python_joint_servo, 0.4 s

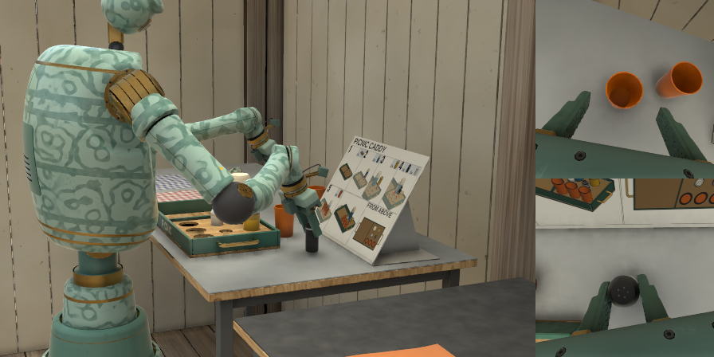R joints 41 33 -47 105 63 -100 68, 522 -175 64, 42 8 -90, 19 -98 0, 33. L joints 49 36 -36 87 59 -90 59, 636 313 127, 56 5 -82, 9 -100 0, 85. Torso joints 340. Base. Camera -282 -1869 556, 37 91 -19, 93 -37 0
right.servo_j([0.710, 0.577, -0.820, 1.841, 1.096, -1.748, 1.189])
right.gripper.move(0.033)
left.servo_j([0.857, 0.634, -0.629, 1.522, 1.034, -1.571, 1.031])
left.gripper.move(0.085)
torso.move(0.340)
base.move(0.000, 0.000, 0.000)

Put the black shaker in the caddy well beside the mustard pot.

right.servo_j([0.761, 0.602, -0.802, 1.941, 1.228, -1.890, 1.277])
right.gripper.move(0.027)
